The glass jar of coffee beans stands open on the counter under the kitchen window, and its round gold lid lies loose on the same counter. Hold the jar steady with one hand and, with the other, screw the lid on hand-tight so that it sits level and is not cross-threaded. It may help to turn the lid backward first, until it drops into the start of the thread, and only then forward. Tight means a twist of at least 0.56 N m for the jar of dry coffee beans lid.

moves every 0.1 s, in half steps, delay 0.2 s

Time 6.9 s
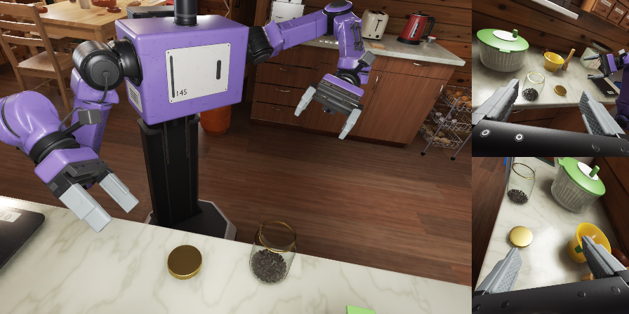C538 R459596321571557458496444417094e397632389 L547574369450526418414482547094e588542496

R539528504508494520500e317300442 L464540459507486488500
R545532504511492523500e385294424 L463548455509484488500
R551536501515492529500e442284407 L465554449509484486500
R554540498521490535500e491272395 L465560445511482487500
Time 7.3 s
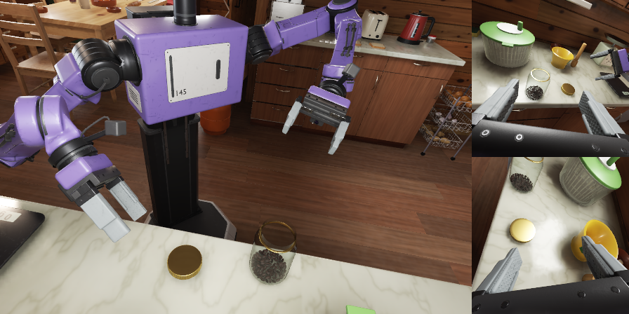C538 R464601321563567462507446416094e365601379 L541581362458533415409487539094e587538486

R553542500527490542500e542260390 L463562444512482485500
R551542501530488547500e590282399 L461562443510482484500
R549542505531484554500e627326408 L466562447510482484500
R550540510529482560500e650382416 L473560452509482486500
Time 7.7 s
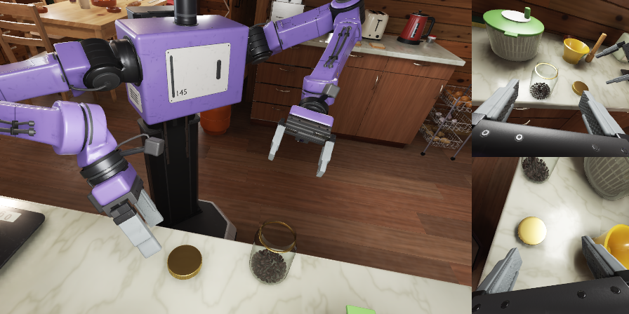C538 R473609321546586476524462410094e369560361 L534591352470542414405492529094e583533469

R544536514528480559500e652420432 L479554458509484488500
R535534515521482554500 L484546467507488492500
R523526513515486542500 L490536475505492493500
R514516509508490531500 L495524485504494495500
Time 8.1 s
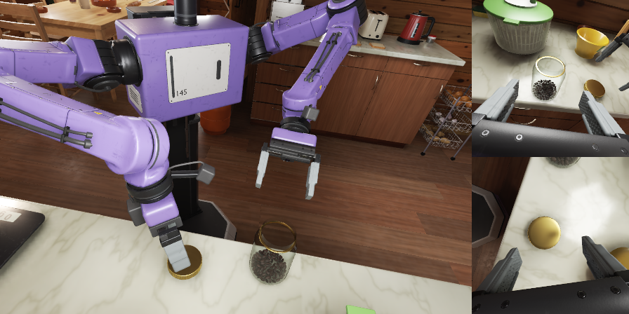C538 R481616322514599496543490410094e395543348 L530602344482548414402498520094e576531453

R506506506505496517500
hold
hold
R500500500
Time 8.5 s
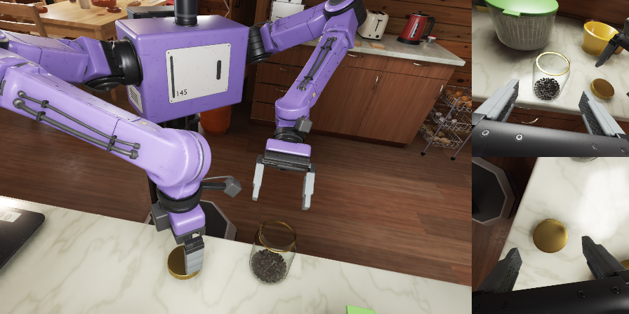C538 R483618324500600500547500412094e405539346 L530605342485550415401500517094e574531449

hold
R501502498500500500494 L500502500
R503508499 L500514494496500501500
R503516499 L498530487493500502500
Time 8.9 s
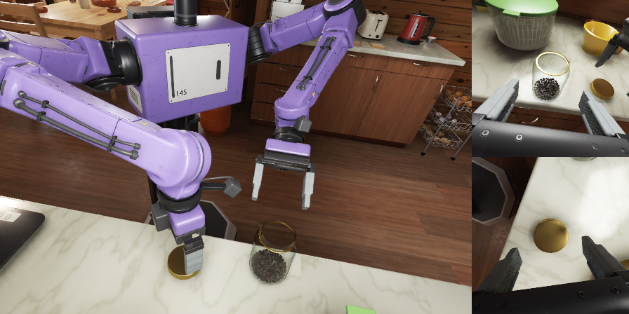C538 R483618324500600500547500412088e405539346 L530605342485550415401500517094e574531449

R502528501 L496548469489500502500e517570466
R503538499 L492558450487500502500e512584455
R500544500 L487562436486500503500
R501544498 L485558429484500503500
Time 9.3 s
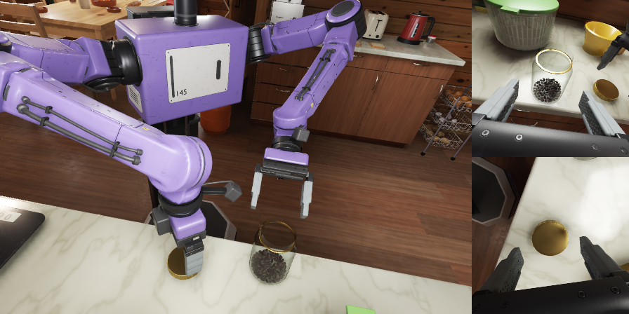C538 R483622324500600500547500412088e406541345 L529612338485545412401500517094e576541445

R500542500 L485548429484500503500
R500536500 L488540434487500502500
R499528502 L491528448489500502500
R499520502 L494520464
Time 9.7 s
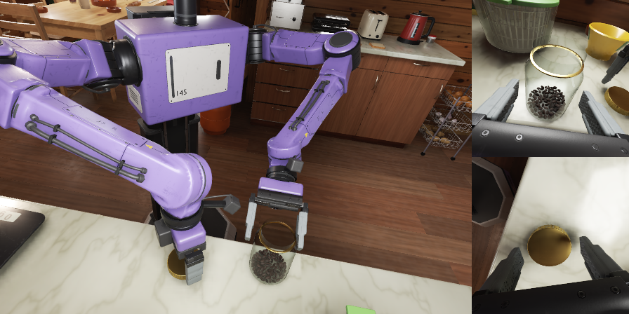C538 R483630323500600500547500412088e408544344 L527621325484538409401500517094e575557436

L497510480
R500504500 L496502492497500501500
hold
R500500500500500500462 L499500502498500499468
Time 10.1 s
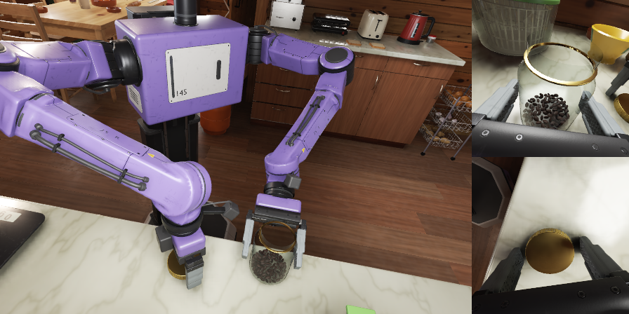C538 R483633323500600500547500412088e408545343 L526624320484535408401500517094e573563433

L500500500500500500500
hold
hold
hold
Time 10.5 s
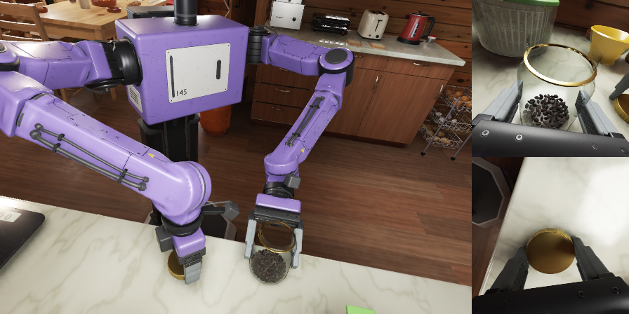C538 R483633323500600500547500412068e408545343 L526624320484534407401500517082e573564433

hold
R500470500500480500500
R502438501500458500500 L498500499
R506394500500432500500 L483490500500502500500
R513370500500414500500 L461480501500504500500
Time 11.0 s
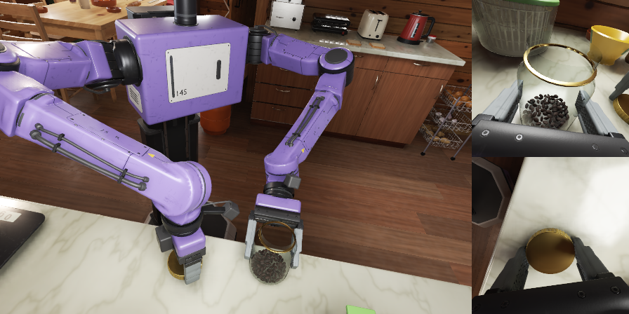C538 R483630323500600500552500415068e407544344 L526624320484534407401500517082e573564433

R523354500500404500500e504454518 L425474501500508500500
R533356502500400500500 L398480499500510500500
R556384503501402503500 L381492499500512500500
R572420501499406502500e568480499 L385506501500512500500
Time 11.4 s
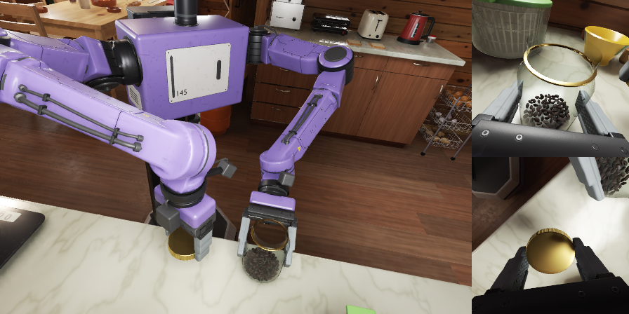C538 R486608323501600500587499451068e407536347 L518621320481534408402500520082e569561430

R563476502499424502500 L413516500498510499500
R540518500500446500500 L442522500498508499500
R515530501500472500500 L470516500
R504518501501488498500 L487506502
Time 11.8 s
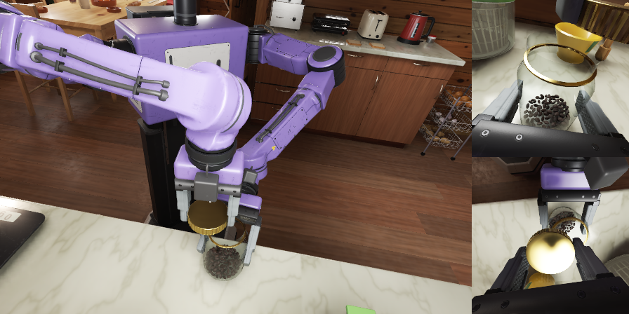C538 R497596324499600500600501502068e417534347 L499622320475534409404500526082e562563424

R499504502
hold
hold
hold
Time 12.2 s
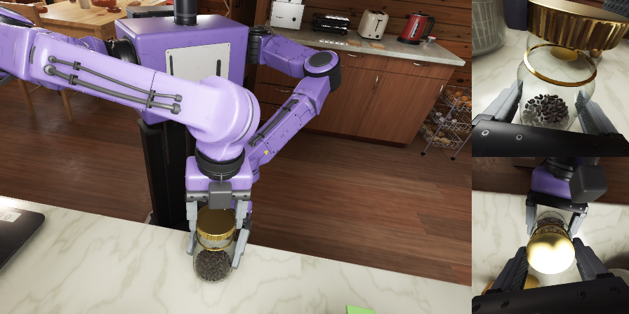C538 R497599324500600500599500511068e417535346 L497623320474534410404500528082e561564423

R500502500 L500500500500500500500
R500506500
R502512501
R502516501
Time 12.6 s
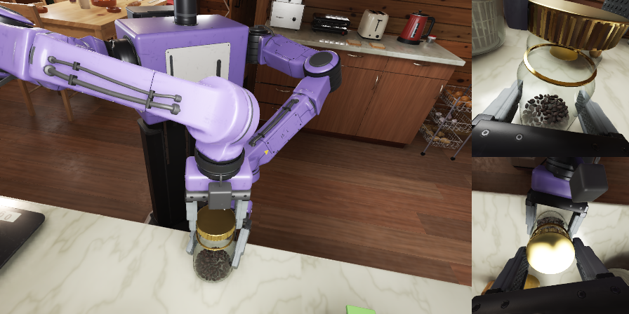C538 R498599324500600500599500511068e417535346 L497623320474534410404500528082e561564423

R500518500
R500520500
R500518500
R500516500
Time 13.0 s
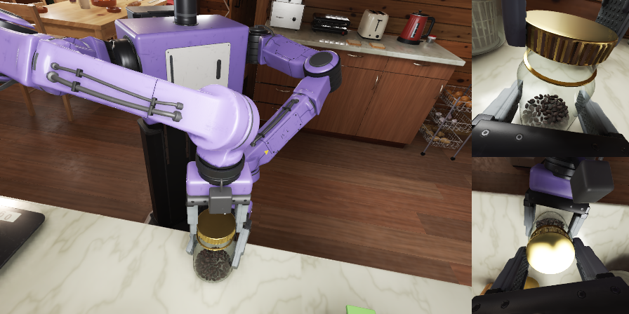C538 R498602324500600500599500511068e417537346 L497623320474534410404500528082e561564423

R500510500
hold
hold
R500504500500518500500
R500504500500542500500
